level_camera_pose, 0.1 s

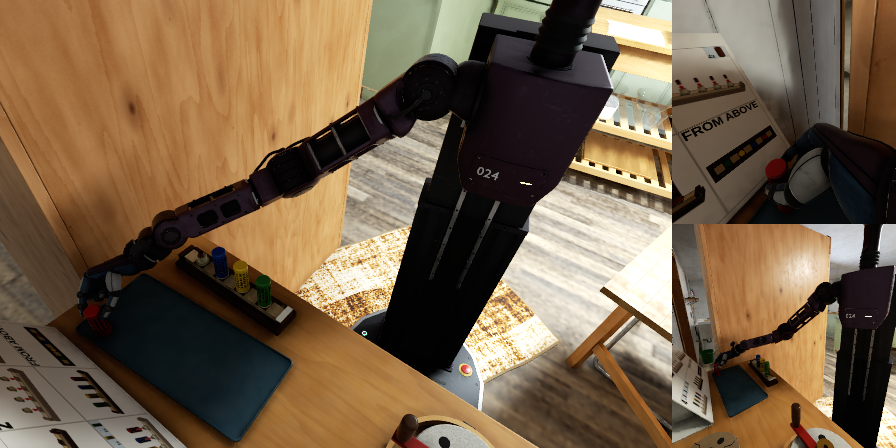R -395 673 428, -14 61 -78, -99 0 17, 14, tips 13 20 105, 13 57 106, 5 36 62, -8 34 55, -18 32 50. Base. Camera 739, 6 69 72, 100 -8 0
R401668357486561422401500517014t500500500i500500500m500500500r500500500l500500500 B500500500

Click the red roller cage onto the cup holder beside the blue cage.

R403666359486561422401500517000t500506499i501493498r500499499l500500499
